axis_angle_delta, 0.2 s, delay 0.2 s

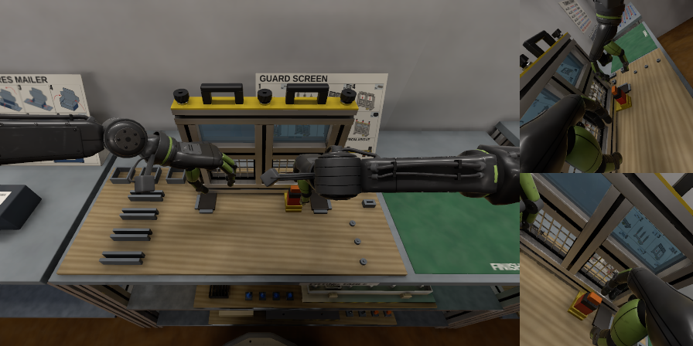R 457 -101 163, 7 -1 -100, 100 3 7, 51, tips 15 14 124, 24 79 125, 6 81 125, -10 41 66, -22 39 59. L 454 103 183, 6 -17 -98, -33 93 -18, 45, tips 15 -17 125, 24 -77 125, 6 -77 125, -10 -41 66, -22 -39 60. Base. Head 0 49. Camera 102 1 626, 66 0 -75, 0 -100 0

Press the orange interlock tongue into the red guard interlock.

right position: -6.3 -2.3 4.3; rotation: 0.04 1.00 0.00 3.5; gripper: 5.0; thumb: 0.0 0.0 0.0; index: 0.0 0.0 0.0; middle: 0.0 -0.1 0.0; ring: 0.0 0.0 0.0; little: 0.0 0.0 0.0
left position: 0.0 0.0 0.0; gripper: 4.5; thumb: 0.0 0.0 0.0; ring: 0.0 0.0 -0.1; little: 0.0 0.0 0.0
base: 0.0 0.0 0.0
